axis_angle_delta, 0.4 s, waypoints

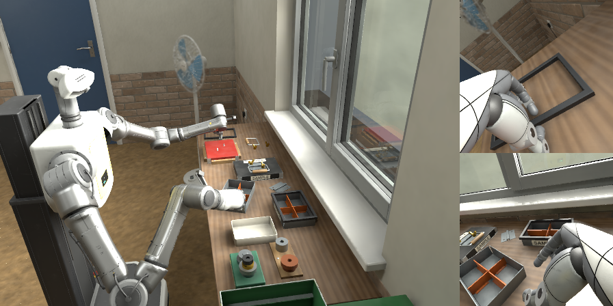R 576 -129 112, 0 71 -70, 100 0 0, 24, tips 14 22 134, 16 79 135, 7 47 80, -11 44 71. L 610 690 3, 0 4 -100, 3 -100 -4, 9, tips 17 -33 122, 18 -69 123, 7 -47 80, -11 -44 71. Base. Camera 472 -1196 837, 9 89 -44, 99 -12 -4

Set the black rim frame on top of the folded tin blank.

right position: 0.1 0.1 0.0; rotation: -0.52 0.85 -0.01 0.1; gripper: 2.4; thumb: 0.0 0.0 0.0; index: 0.0 0.0 0.0; middle: 0.0 0.0 0.0; ring: 0.0 0.0 0.0
left position: 0.0 0.0 -0.3; rotation: -0.70 0.71 -0.02 0.3; gripper: 0.0; thumb: 0.1 -1.7 -0.5; index: 0.3 1.6 -0.7; middle: 0.0 0.0 -0.4; ring: 0.0 0.0 -0.3
base: 0.0 0.0 0.0
